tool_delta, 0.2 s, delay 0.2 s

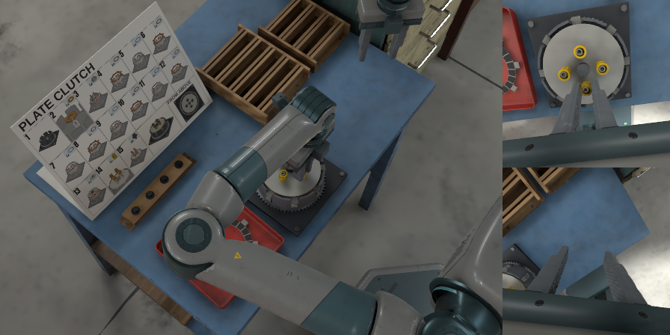R 288 1162 861, 0 100 0, 99 0 11, 60. L 117 1263 615, 0 100 0, 63 0 78, 18. Camera 2140, 0 90 44, 100 0 0

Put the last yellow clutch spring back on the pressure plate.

R500500500500500500500 L500499504500500500494
